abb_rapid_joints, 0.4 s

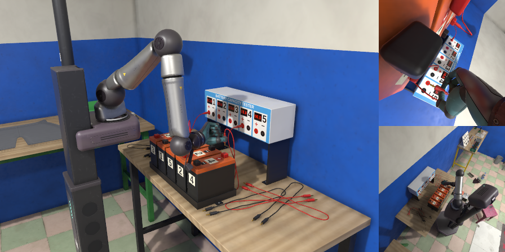R joints 62 56 -9 112 -82 -94 -72, 418 -309 1073, 93 -36 -8, 36 93 4, 0, tips 18 37 105, 19 56 108, 6 45 62, -10 43 56, -22 42 51. Torso joints 828. Base. Camera -305 -1214 1502, 49 81 -32, 85 -52 -2
MoveAbsJ [62.0,56.0,-9.0,112.1,-82.1,-93.8,-72.5], vmax, fine, tool0;
g_MoveTo 0.0;
Set_thumb [17.7,36.6,105.4];
Set_index [18.6,55.9,107.5];
Set_middle [6.3,44.8,62.5];
Set_ring [-9.9,42.8,55.5];
Set_little [-21.7,41.6,50.6];
Set_torso [828.2];
Set_base [0.0,0.0,0.0];

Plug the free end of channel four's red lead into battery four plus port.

MoveAbsJ [62.3,57.7,-8.9,111.1,-82.4,-94.4,-73.1], vmax, fine, tool0;
Set_thumb [21.1,58.0,92.8];
Set_index [24.4,33.2,88.2];
Set_middle [6.3,44.8,62.4];
Set_ring [-10.1,42.6,55.5];
Set_little [-21.1,40.8,51.4];
Set_base [-0.1,0.0,0.0];
